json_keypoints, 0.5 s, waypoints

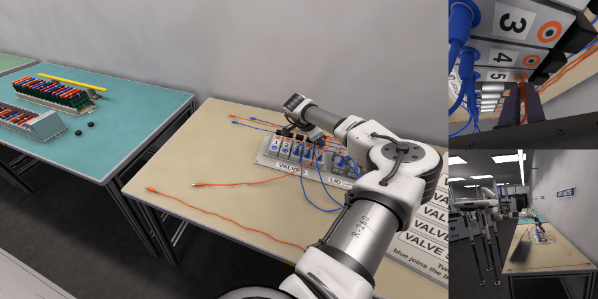R 930 -81 78, 33 -56 -76, 86 51 1, 10. Base. Camera 245 32 592, 67 29 -69, 39 -92 0
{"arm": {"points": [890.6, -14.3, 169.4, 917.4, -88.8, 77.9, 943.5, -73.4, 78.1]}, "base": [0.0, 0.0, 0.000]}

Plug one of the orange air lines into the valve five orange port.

{"arm": {"points": [890.2, -13.4, 168.1, 920.0, -84.3, 75.4, 937.6, -74.1, 75.5]}, "base": [-0.2, 0.0, 0.000]}
